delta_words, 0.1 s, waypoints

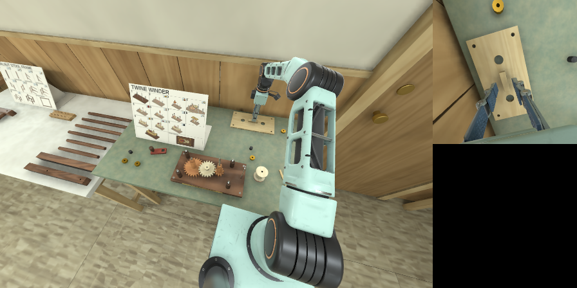R 235 627 647, 0 100 0, -23 0 -97, 40. Base. Camera 692, 0 82 57, 100 0 0

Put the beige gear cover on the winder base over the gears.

R left 1 down 4 tipaway 0 B500500500
